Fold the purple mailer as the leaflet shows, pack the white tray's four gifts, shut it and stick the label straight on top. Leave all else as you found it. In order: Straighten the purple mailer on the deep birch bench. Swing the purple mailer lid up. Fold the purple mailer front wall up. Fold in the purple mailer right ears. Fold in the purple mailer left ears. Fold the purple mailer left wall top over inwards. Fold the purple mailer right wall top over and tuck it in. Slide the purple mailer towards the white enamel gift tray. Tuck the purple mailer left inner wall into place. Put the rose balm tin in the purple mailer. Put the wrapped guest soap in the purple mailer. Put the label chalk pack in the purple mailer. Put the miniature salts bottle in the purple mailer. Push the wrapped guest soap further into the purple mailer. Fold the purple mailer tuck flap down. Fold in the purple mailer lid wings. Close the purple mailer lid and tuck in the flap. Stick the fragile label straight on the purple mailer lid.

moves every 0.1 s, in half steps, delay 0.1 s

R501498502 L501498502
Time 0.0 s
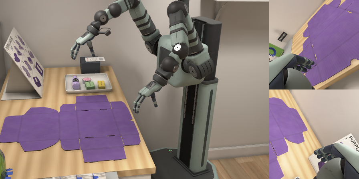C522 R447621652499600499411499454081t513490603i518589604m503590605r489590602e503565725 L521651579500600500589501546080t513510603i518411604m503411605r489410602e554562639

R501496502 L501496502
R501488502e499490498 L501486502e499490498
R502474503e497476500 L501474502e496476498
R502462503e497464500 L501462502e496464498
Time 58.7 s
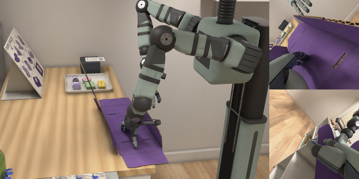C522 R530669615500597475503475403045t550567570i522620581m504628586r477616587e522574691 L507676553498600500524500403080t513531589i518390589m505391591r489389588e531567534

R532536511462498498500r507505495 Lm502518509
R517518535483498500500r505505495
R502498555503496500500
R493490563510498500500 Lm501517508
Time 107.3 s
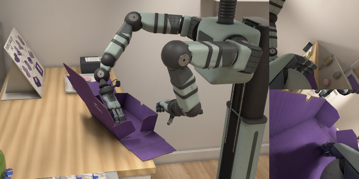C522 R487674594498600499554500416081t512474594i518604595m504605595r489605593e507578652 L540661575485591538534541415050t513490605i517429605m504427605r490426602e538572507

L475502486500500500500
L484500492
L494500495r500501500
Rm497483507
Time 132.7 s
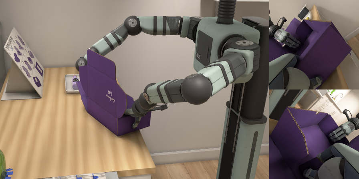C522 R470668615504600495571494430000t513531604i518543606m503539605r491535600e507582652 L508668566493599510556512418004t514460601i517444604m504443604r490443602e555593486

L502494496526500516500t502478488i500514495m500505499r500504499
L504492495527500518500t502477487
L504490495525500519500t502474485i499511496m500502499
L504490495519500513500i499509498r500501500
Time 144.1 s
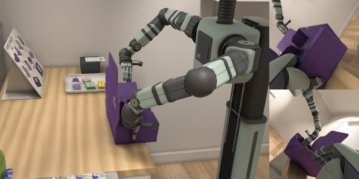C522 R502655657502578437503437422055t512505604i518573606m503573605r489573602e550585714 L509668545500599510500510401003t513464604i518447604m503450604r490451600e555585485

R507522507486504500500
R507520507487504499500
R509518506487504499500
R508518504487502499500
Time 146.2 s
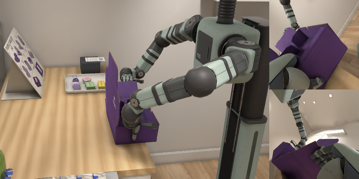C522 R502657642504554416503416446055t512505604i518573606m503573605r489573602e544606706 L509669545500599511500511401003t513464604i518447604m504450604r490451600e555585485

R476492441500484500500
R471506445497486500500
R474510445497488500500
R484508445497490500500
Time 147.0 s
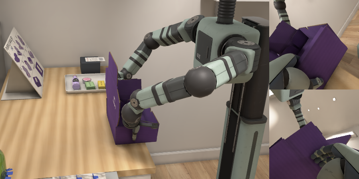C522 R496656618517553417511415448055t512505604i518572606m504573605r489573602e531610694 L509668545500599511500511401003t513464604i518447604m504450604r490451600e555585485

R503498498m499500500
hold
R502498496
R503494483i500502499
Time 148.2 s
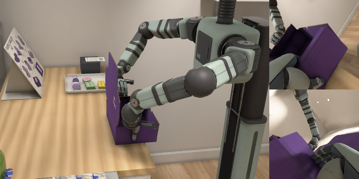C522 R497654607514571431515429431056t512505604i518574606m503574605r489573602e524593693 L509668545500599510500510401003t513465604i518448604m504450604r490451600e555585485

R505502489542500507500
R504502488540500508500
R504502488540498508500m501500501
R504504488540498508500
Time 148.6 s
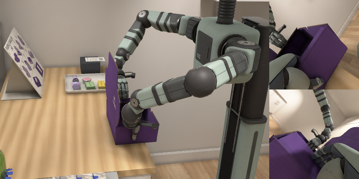C522 R498655605509590457519456412056t512505604i518573605m504575606r489573602e521579690 L509668545500599510500510401003t513465604i518448604m504450604r490451600e555585485

R505506489540500508500m501499500
R505512489541500510500m500499500
R505518489540500508500
R503528490532500507500m500499500
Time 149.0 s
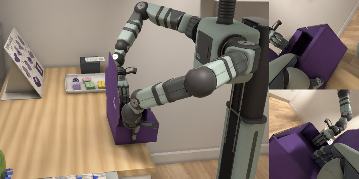C522 R498657604504598481520481404055t512505604i518573605m504574605r489573602e517569682 L509668545500599510500510401003t513465604i518448604m504450604r490451600e555585485

R501536494522500504500e480502461
R498538504514500502500e486514476
R492534513510500503500m500498500
R494522512506500501500
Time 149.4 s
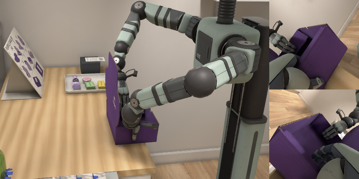C522 R497666605501600494520494402056t512505604i518574605m504574605r489573602e514570676 L509668545500599511500511401003t513465604i518448604m504450604r490451600e555585485

R496510505503500500500m499498500
R500502500
Ri500499500
Rt500502500m500499500r500498500
R500502503t500505500m501500500r500495500
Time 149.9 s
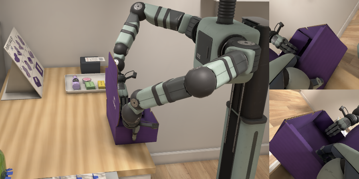C522 R497666606501600495520494402055t512506604i518574605m503573605r489573602e513570675 L509668545500599511500511401003t513465604i518448604m504450604r490451600e555585485

R498506504503500500500t500505500i499500500m501500500
R499508506506500501500t500505500i499500500m499500500r500498500
R499506506t500505500i500500501m499500500r500501500
R499504506503500500500i501500500r500501500
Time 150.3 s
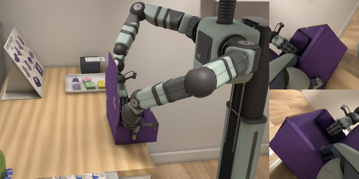C522 R496667606501600497521497402050t513512604i517574605m503574605r489571602e513570675 L509668545500599511500511401003t513465604i518448604m504450604r490451600e555585485

R499504506504500502500t500504500i501500500
R500504503506500501500t500504500i500502500
R500504503i500502500
R501502504503500500500t500503500
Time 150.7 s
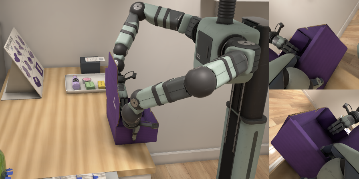C522 R496668607500600499521499402046t513516604i518576606m503574605r489572602e513570674 L509668545500599511500511401003t513465604i518448604m504450604r490451600e555585485

R499502506504500502500t500503500i500501500
R501502504506500501500
R500502503t500503500
R500502503503500500500i500501500
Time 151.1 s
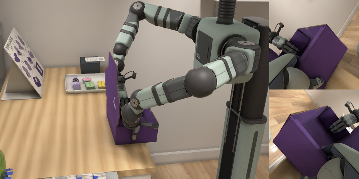C522 R496668608500600502521502402044t513519605i518577606m503574605r489572602e513569673 L509668545500599511500511401003t513465604i518448604m504450604r490451600e555585485

R501502504504500502500t500503500
R501502504506500501500
Rt500502500i500501500
R500502503504500499500t500502500
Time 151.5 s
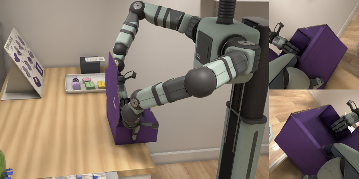C522 R496669608499600505521505402042t513522605i518578606m503574605r489572602e512568672 L509668545500599511500511401003t513465604i518448604m504450604r490451600e555585485

R501502504t500503500
R502500503503500500500i500501500
Rt500502500
Rt500502500
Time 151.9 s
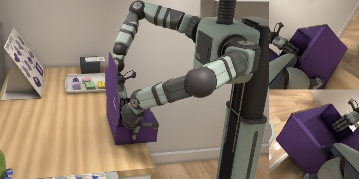C522 R496669609499600507521507402039t513525604i518579606m503574605r489572602e512568671 L509668545500599511500511401003t513465604i518448604m504450604r490451600e555585485

Ri500501500
hold
Rt499501500
Rt499501500i500501500
hold
Rt500501500
Rt500502500i500501500
Rt500502500
Rt500502500
R500500503489500498500t500503500i500501500
R501498504478500496500
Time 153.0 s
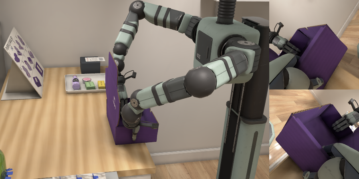C522 R496669609499600506521506402037t513529604i518581606m503574605r489572602e513569673 L509668545500599511500511401003t513465604i518448604m504450604r490451600e555585485

R500498507472502495500t500502500
R497496507471502494500t500503500m501500500r500499500 Lt494476487i499517493r500500501
R497498507471500494500i500501500
R499498506471500494500t500503500
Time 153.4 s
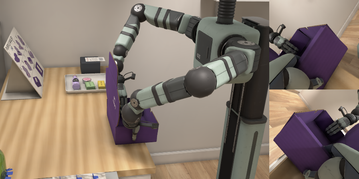C522 R495668609504598483521483404034t513532605i518582606m504575605r489573602e515575681 L509668545500599511500511401003t512464604i517448604m504450604r490451601e555585485

R499498506471500494500t500503500r500499500 Lr500502499
R499498506471500494500t500503499i500498501m500499500r501500500
R501498504480500497500t501515493i499490501m500495499r500498500
Rt503526486i499482501m500491499r500495500
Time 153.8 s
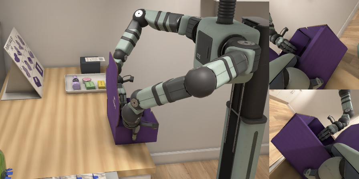C522 R495668610508594466520465408033t513533605i518583606m504575605r489574602e517582685 L509669545500599511500511401003t512464604i517448604m504450604r489451601e555585485

Rt504529483i499481501m500489499r500494500
Ri500488501m500490499r500494500
Rt504528484i500492500m500492499r500498500
Rr500502500
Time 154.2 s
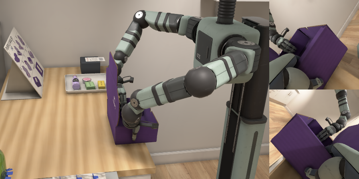C522 R495668610507594467520466408021t513536603i517571607m504568605r489569602e517581685 L509669545500599511500511401003t512464604i517448604m504450604r489451601e555585485

Rt504529483r500503500
hold
R500498497500500500500t502522489i500499500m500497499
R503500493511500502500t501515493i500504500m500499499r500499500
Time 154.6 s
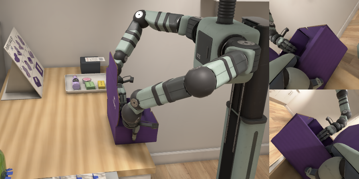C522 R495668610507594467520467408020t513536603i517570606m504568605r489571602e517581685 L509669545500599511500511401003t512464604i517448604m504450604r489451601e555585485

R503500490521500505500t500509496i501507500m500501500
R505502487526500506500t500506498i501507500e488474476
R505502487529500506500i501504500r500501500
R505502487529498506500t501511496i499496500
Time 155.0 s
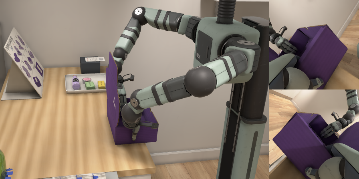C522 R495669610503598483520483404025t513536604i518577606m504570605r489571602e515575680 L509669545500599510500510401003t512465604i517448604m504450604r489451601e555585485

R506504488523498505500t502516493i499492500m500497500
Rr500499500
R505504494504500499500t501515493i500497500
R504504495t501513494i500500501
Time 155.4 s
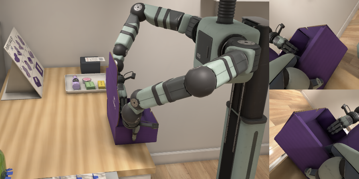C522 R495669609501600496521496402023t513535604i517571606m504570605r489571602e514571676 L509669545500599510500510401003t512465604i517448604m504450604r489451601e555585485

Rt501511495i500501500m500498499r500501500
Rt502518492i500496500m500496499
Rt504527485i500488499m500493499r500499500
R504502495494500499500r500498500
R503500498483500497500t504527485m500492499r500497500
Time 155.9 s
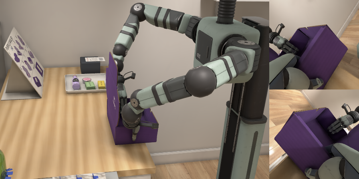C522 R495669609501600496521496402022t513536603i517571607m504570605r489571602e514572676 L509669545500599510500510401003t512465604i517448604m504450604r489451601e555585485

R503500500474500494500r500499500
R501498502470500492500r500502500
R501494502468500493500t503524486
R501494502468500493500t503523487r500501500 Lt496475487m501505498
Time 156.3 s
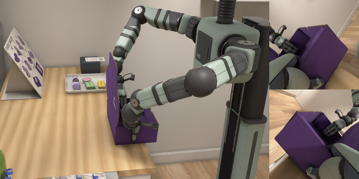C522 R495669610505598479520478404017t513539602i518569606m504569605r489571602e516578683 L509669545500599510500510401003t512465604i517448604m504450604r489451601e555585485

R501494502472500495500r500497500
Rt504526485i499493500m500496499r500496500
R501496502t504528484i500494500r500498500
Rr500503500
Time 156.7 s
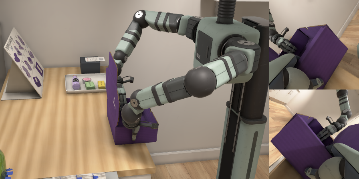C522 R495668610507594468519467408018t513536604i517568606m504566604r489569602e517581685 L509669545500599510500510401003t512465604i517448604m504450604r489451601e555585485

hold
R503498500497498500500t502516493i500497500m500499500r500501500
R502500496510498503500t500502499i499500500m500499500r500498500
R504500492518500505500t500499500i500501500m500501500
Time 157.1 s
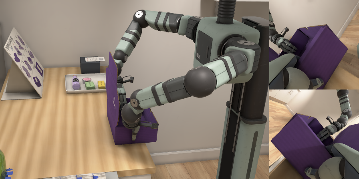C522 R495668610506596472520471406019t513536604i517568606m504567605r489571602e517579684 L509669545500599510500510401003t512465604i517448604m505450604r489451601e555585485

R506502491523500505500i500501500r500499500
R506504491528500505500t500500499i500502500m500501500r500501500
R504506492529500506500t500501499r500501500
R504506495523500505500r500499500
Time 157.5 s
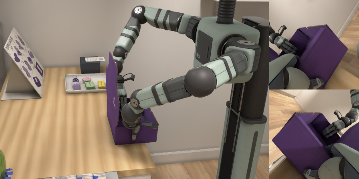C522 R495668609503599488520488403025t513531604i517570606m504569605r489570602e514573678 L509669545500599510500510401003t512465604i517448604m505450604r489451601e555585485

R503504498514500502500t500498500i500502499m500501501
Rt500498500i501498499r500495500
Rt500498500i501494499r500495500
Rt500498500i500491500r500500499
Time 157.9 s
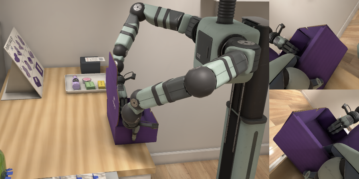C522 R496669608501600496521496402029t512529604i518570605m504570605r489568602e513571675 L509669545500599511500511401003t512465604i517448604m505449604r489451601e555585485

Rt500501499i500499500r500499500
Rt501506498i500498500m500498499r500499500
Rt501511496i500496499m500496499
Rt503521492i499488499m500493499r500497499
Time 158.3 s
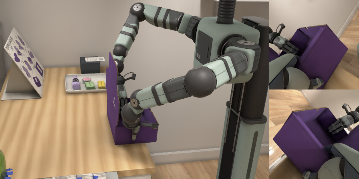C522 R496669608501600497521496402026t513530604i518567605m504569605r489566602e513571675 L509669545500599511500511401003t512465604i517448604m505449604r489451601e555585485

Rt504528486i499482497m500491499r500495499
R501496502489500498500r500495499
R500496503477500495500t503527486i500482496m500492498
R499494506471500494500m500493498r501495500
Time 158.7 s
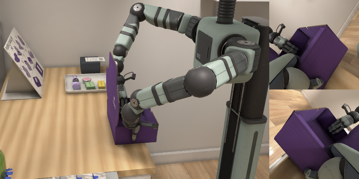C522 R496669609502600492520491402017t513534602i517563605m504564605r489563602e514573678 L509669545500599510500510401003t512465604i517448604m505450604r489451601e555585485

R499494506469500495500i500484496
R500494503469500495500t503522488i499485496m500495499r500495500
R498492504469500495500t503524487
R499492506475500496500t504526486i499489497m500498500r500499500
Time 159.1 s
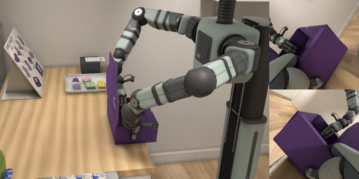C522 R495669610506596473519472406012t513534603i518558604m504559604r490559602e517580684 L509669545500599511500511401003t512464604i517448604m505449604r489451601e555585485

Rt504528484r500503500 Lt497477488r500502499
hold
Rt504530483i500492498m500501500r500501500
Rt503524488i500493499r500497500
